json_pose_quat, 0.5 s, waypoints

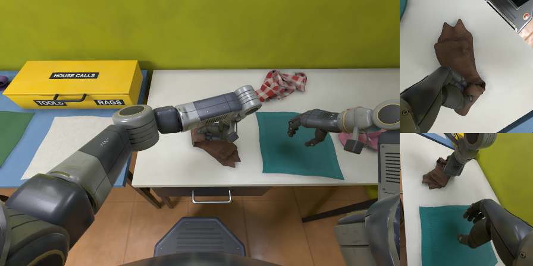R 403 -332 889, 0 0 -100, 70 71 0, 40, tips 15 19 125, 21 75 125, 4 74 125, -13 75 122, -28 77 109. L 464 -11 817, 21 84 -50, 11 49 87, 5, tips 17 -32 125, 22 -53 126, 3 -52 126, -13 -48 122, -27 -49 109. Base. Head 0 58. Camera 102 -2 1405, 53 0 -85, 0 -100 0
{"right": {"position": [0.403, -0.332, 0.889], "rotation": [0.002, -0.381, -0.925, 0.001], "gripper": 0.040, "thumb": [0.015, 0.019, 0.125], "index": [0.021, 0.075, 0.125], "middle": [0.004, 0.074, 0.125], "ring": [-0.013, 0.075, 0.122], "little": [-0.028, 0.077, 0.109]}, "left": {"position": [0.464, -0.011, 0.817], "rotation": [0.062, 0.101, 0.861, 0.495], "gripper": 0.005, "thumb": [0.017, -0.032, 0.125], "index": [0.022, -0.053, 0.126], "middle": [0.003, -0.052, 0.126], "ring": [-0.013, -0.048, 0.122], "little": [-0.027, -0.049, 0.109]}, "base": [0.000, 0.000, 0.000], "head": [-0.001, 1.012]}

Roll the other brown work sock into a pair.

{"right": {"position": [0.403, -0.331, 0.889], "middle": [0.004, 0.075, 0.125]}, "left": {"position": [0.459, -0.018, 0.815], "rotation": [0.085, 0.142, 0.855, 0.492], "gripper": 0.000, "thumb": [0.018, -0.058, 0.116], "index": [0.020, -0.040, 0.121], "middle": [0.004, -0.044, 0.122], "ring": [-0.012, -0.048, 0.121], "little": [-0.027, -0.050, 0.109]}, "head": [0.001, 1.012]}
